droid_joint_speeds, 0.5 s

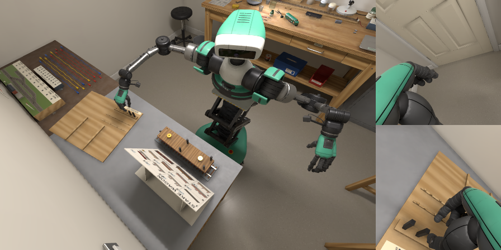R joints 114 80 -108 86 98 -51 -8, 560 -467 938, 0 0 -100, 98 20 0, 11, tips 15 29 124, 15 65 126, 6 44 74, -10 40 66, -21 39 60. L joints 136 138 -86 131 78 -94 12, 240 539 1029, 0 0 -100, -90 -43 1, 96, tips 15 12 123, 21 -106 124, 4 -106 125, -13 -107 122, -28 -104 102. Torso joints 218. Base. Camera 825 348 1826, -39 -39 -84, -65 76 -5

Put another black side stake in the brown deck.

[-0.01, 0.00, -0.02, -0.01, 0.01, 0.04, -0.02, 0.89, 0.000, 0.000, 0.000, 0.000, 0.000, 0.000, 0.000, 0.000, 0.000, 0.000, 0.000, 0.000, 0.000, 0.000, 0.000, 0.00, 0.00, 0.00, 0.00, 0.00, 0.00, 0.00, 0.00, 0.000, 0.000, 0.000, 0.000, 0.000, 0.000, 0.000, 0.000, 0.000, 0.000, 0.000, 0.000, 0.000, 0.000, 0.000, 0.000, 0.000, 0.000, 0.000]
